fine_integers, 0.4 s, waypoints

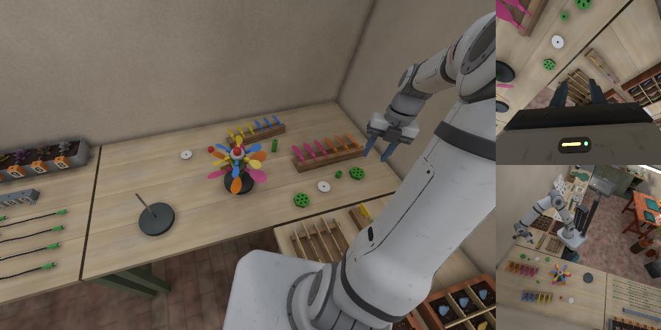R 484 -131 291, -19 4 -98, -22 -98 1, 41. Base. Head 11 53. Camera -4 165 801, 59 12 -80, 20 -98 0
48363,-13124,29057,-30923,3443,3018,4091,0,0,0,1994,9304

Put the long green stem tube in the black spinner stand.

55695,-1779,24701,-30007,5456,4823,4091,11,0,0,1994,9304
